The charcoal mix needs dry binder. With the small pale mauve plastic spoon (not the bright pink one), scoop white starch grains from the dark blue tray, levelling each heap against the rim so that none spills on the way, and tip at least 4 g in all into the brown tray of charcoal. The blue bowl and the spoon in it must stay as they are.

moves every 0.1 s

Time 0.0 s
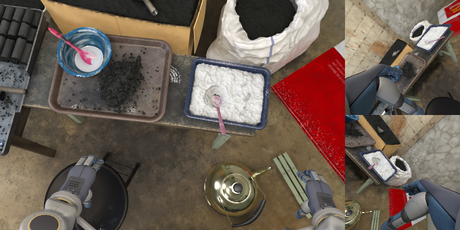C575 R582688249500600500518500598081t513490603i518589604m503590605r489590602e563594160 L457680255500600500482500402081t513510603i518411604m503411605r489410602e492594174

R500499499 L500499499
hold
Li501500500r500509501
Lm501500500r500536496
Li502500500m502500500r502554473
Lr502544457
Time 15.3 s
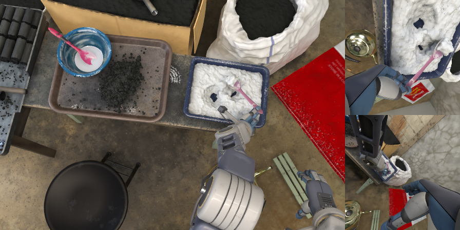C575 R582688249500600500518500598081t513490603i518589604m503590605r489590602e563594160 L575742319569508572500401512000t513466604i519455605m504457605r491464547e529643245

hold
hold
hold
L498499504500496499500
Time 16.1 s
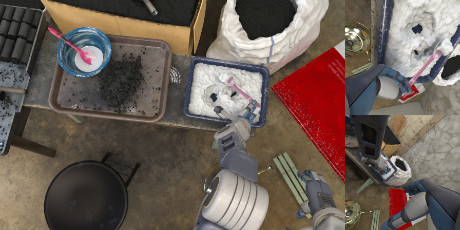C575 R582688249500600500518500598081t513490603i518589604m503590605r489590602e563594160 L571742325557503582492401509000t512466604i519454605m503457605r491464547e533646245

L482502523503483491500t497482492i499510496
L475501521502486489500t498482492i498507497
L470501516501490488500t498482492i498505498m501508495
L468499511500495487500t498483493i498506498
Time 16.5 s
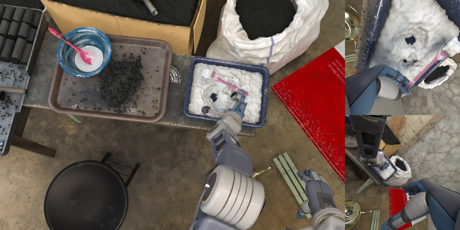C575 R582688249500600500518500598081t513490603i518589604m503590605r489590602e563594160 L562742334540494592477403503000t511467604i520456605m503457605r491464547e530651248

L472499506499498487500
L476497504498500489500
L481495502499501491500t499484494i499508497m501508496
L486493501499500494500
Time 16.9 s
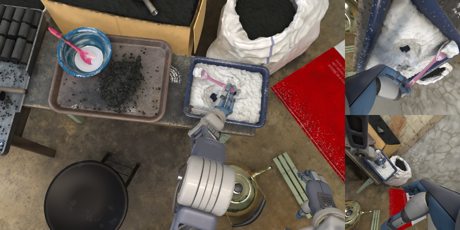C575 R582688249500600500518500598081t513490603i518589604m503590605r489590602e563594160 L550741336536488593459409504000t511467604i519455605m503456605r491464547e518651253

L490494501
L498494500500500500500
L505496498501500503500
L514499497502500507500
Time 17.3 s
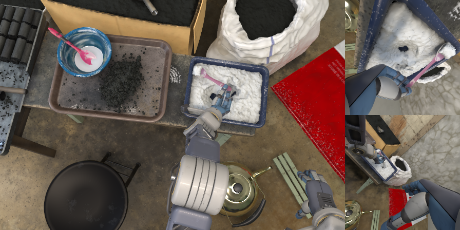C575 R582688249500600500518500598081t513490603i518589604m503590605r489590602e563594160 L549740336535489593459409505000t512467605i520455605m504457605r491464547e517650253

L519501496502500511500
L517499496502500515500
L509494497503500517500
L497490498503498517500
